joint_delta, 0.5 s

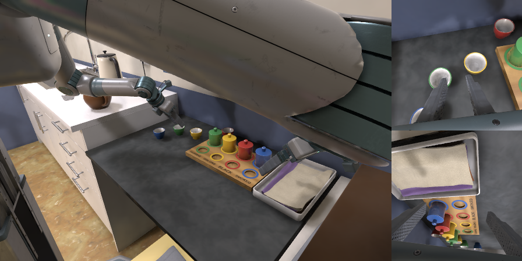R joints 62 39 -90 71 -66 50 103, 650 -180 913, 0 60 -80, -100 0 0, 128. L joints 0 41 -31 116 3 -72 61, 517 353 869, 56 17 -81, 30 -95 0, 40. Torso joints 920. Base. Camera 187 -599 1331, 36 82 -45, 91 -42 -4

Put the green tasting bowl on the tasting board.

L479528531470524540509500 B500500500
